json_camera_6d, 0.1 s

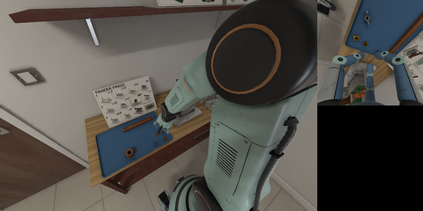R 26 132 678, -11 47 88, -49 -79 37, 28, tips 0 -23 146, 19 11 146, -19 11 147. Base. Camera 712, 0 -70 -71
{"arm": {"position": [0.026, 0.132, 0.678], "rotation": [-0.864, 0.391, -0.316, -0.491, -0.791, 0.365], "gripper": 0.028, "thumb": [0.000, -0.023, 0.146], "index": [0.019, 0.011, 0.146], "middle": [-0.019, 0.011, 0.147]}, "base": [0.000, 0.000, 0.000]}

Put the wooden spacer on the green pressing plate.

{"arm": {"position": [-0.029, 0.162, 0.661], "rotation": [-0.865, 0.363, -0.346, -0.487, -0.776, 0.400], "gripper": 0.028, "thumb": [0.000, -0.023, 0.147], "index": [0.019, 0.010, 0.146], "middle": [-0.019, 0.011, 0.147]}, "base": [0.000, 0.000, 0.000]}
